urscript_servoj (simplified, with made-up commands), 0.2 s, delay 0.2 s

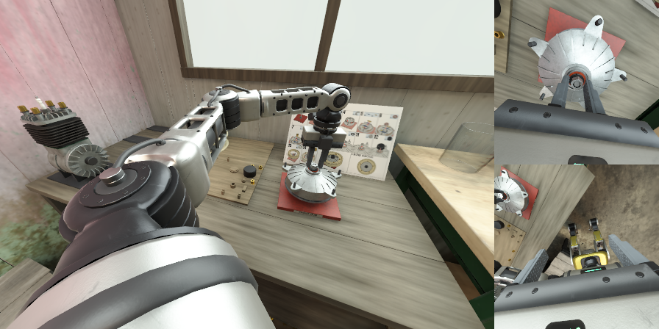R joints 163 -9 -133 53 -7 108 -135, 341 25 488, 0 0 -100, 0 -100 0, 110. L joints 96 55 -92 79 93 -94 77, 507 354 142, 0 0 -100, 79 -61 0, 27. Torso joints 359. Base. Head 60 35. Camera 85 76 450, 42 71 -57, 86 -51 0
right: servoj([2.8405, -0.1544, -2.3233, 0.9306, -0.1224, 1.8908, -2.3571])
right: rq_move(0)
left: servoj([1.6762, 0.9561, -1.6047, 1.3834, 1.6179, -1.6349, 1.3371])
left: rq_move(192)
set_torso([0.359])
set_base([0.000, 0.000, 0.0000])
set_head([1.0400, 0.6022])

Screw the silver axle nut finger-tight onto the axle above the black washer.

left: servoj([1.6751, 0.9554, -1.6032, 1.3817, 1.6178, -1.6356, 1.3190])
left: rq_move(255)
set_head([1.0381, 0.6014])
